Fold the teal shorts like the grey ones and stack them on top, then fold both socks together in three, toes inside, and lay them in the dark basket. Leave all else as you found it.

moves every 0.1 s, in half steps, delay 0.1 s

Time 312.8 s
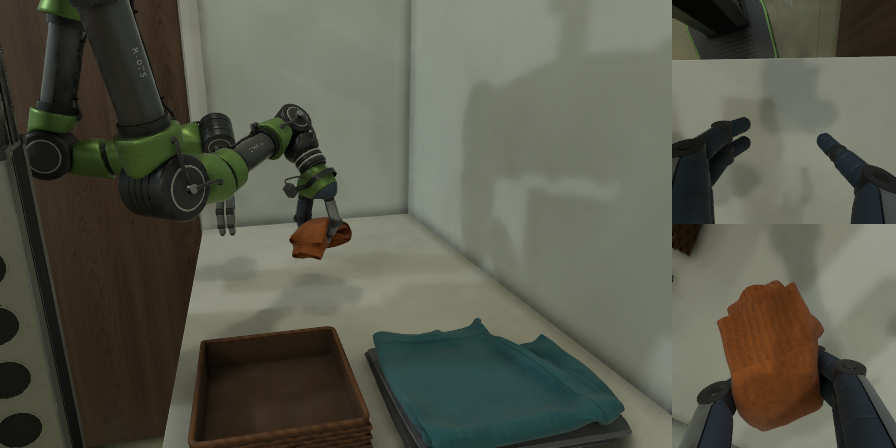C517 R486581498500600500421500562014t500484646i512514647m488515647e431539434 L429586545500600500492500600072t500545646i512456646m488456647e346536513

B499499498
B498498495
B498498492
B498496490
B497495488
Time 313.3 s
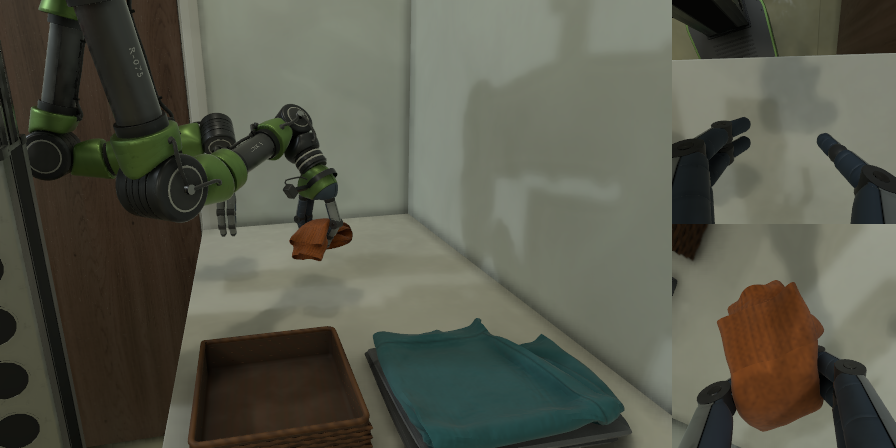C517 R486581496500600500422500563014t500484646i512514647m488515647e430539433 L430586543500600500493500600072t500545646i512456646m488456647e346536512

B497495486
B496495485
B496494484
B496493483
B496493482
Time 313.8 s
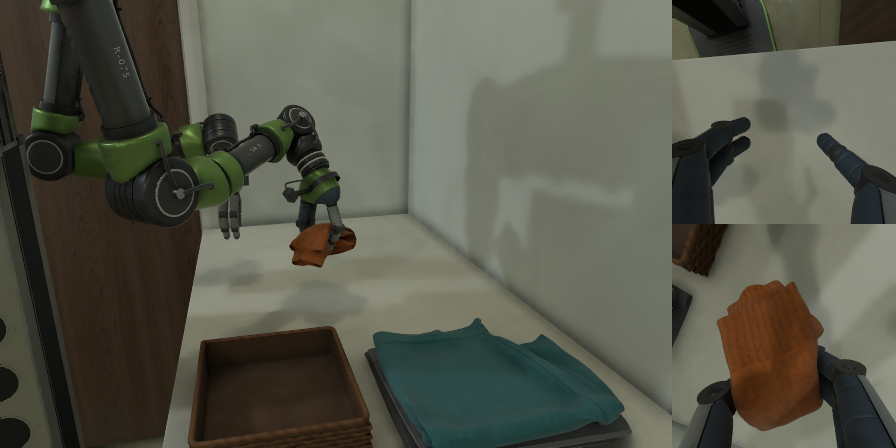C517 R487581488500600500425500567014t500484646i512514647m488515647e428539427 L434586538500600500498500600072t500545646i512456646m488456647e349536511

B496494483
B496494484
B497494485
B497494486
B497496487
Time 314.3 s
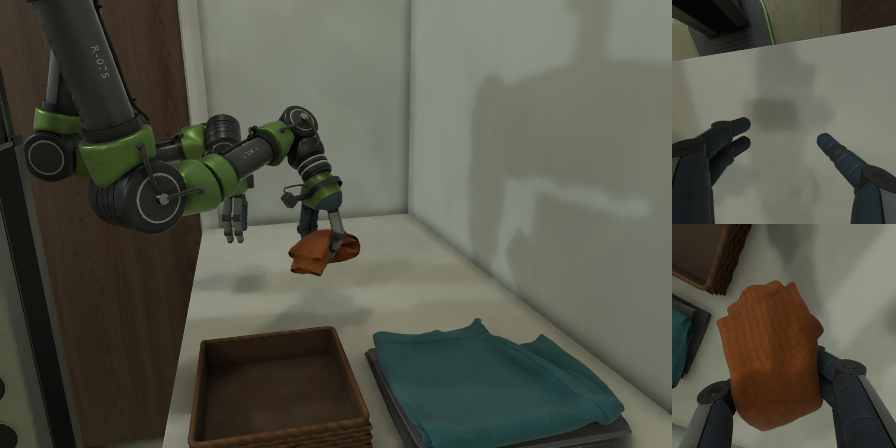C517 R489581476500600500430500572014t500484646i512514647m488515647e425539420 L438586530500600500505500600072t500545646i512456646m488456647e352536509

B497496489
B498497492
B499498495
hold
B500499499
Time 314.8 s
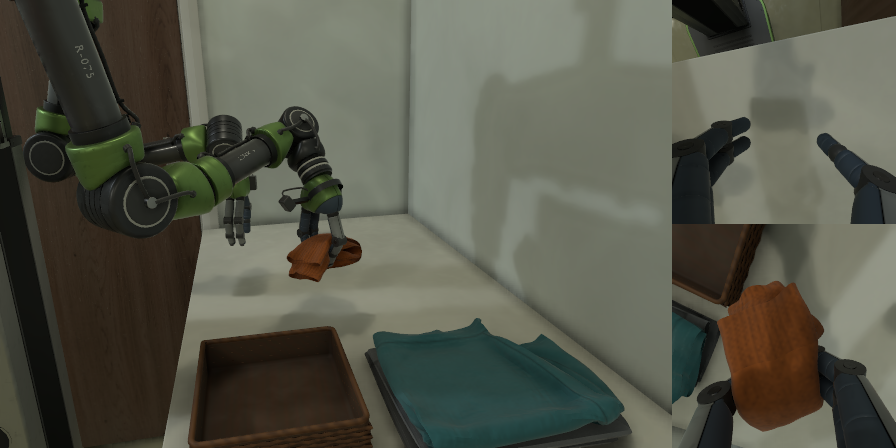C517 R489581470500600500433500574014t500484646i512514647m488515647e424539416 L440586525500600500508500600072t500545646i512456646m488456647e353536507

B499499497
B498498495
B498497492
B498496490
B497495488
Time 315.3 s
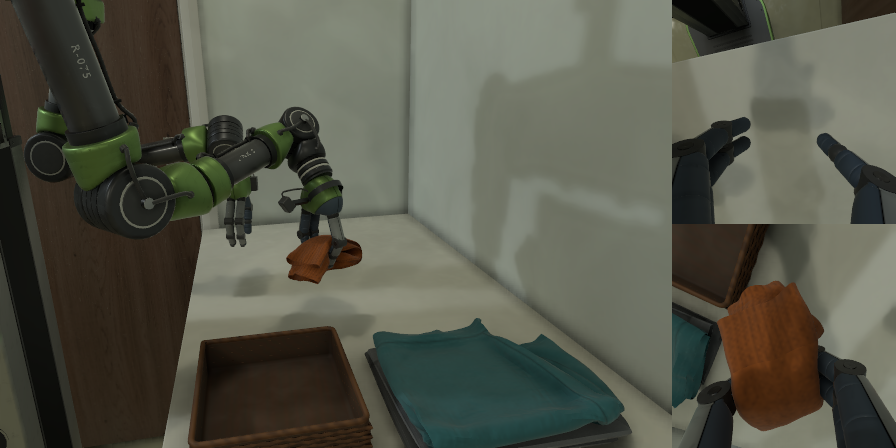C517 R489581468500600499434500575014t500484646i512514647m488515647e423539415 L441586524500600500510500600072t500545646i512456646m488456647e353536507

B496495486
B496494484
B496494483
B496494483
B496494483
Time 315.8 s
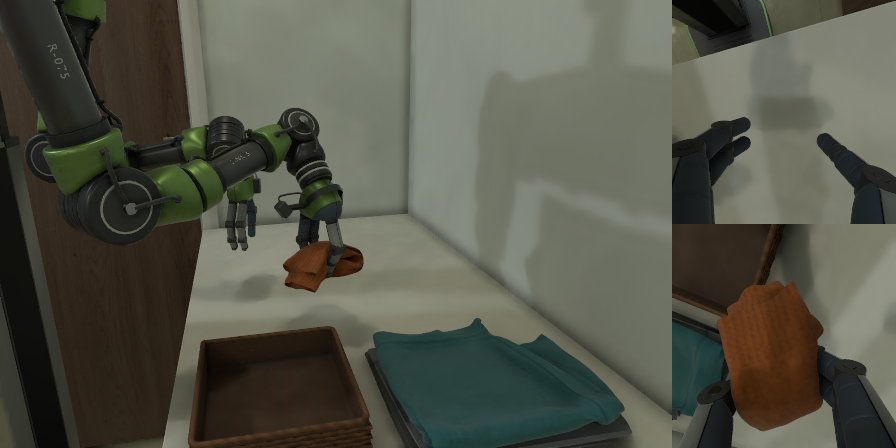C517 R488581458500600500438500578014t500484646i512514647m488515647e420539409 L444586517500600500515500599072t500545646i512456646m488456647e356536505

B496493483
B497494484
B497494485
B497495486
B497495488
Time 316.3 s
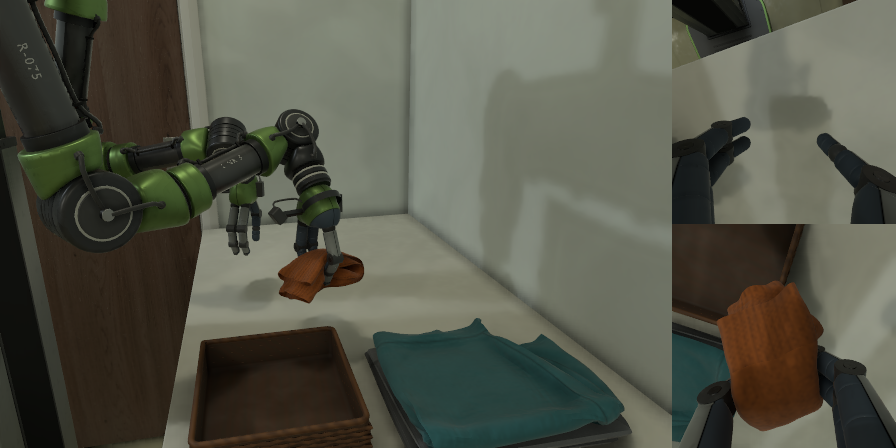C517 R488581449500600500442500582014t500484646i512514647m488515647e416539403 L447586510500600500520500598072t500545646i512456646m488456647e358536502

B497497490
B498497493
B499498496
B500499498
B500500498
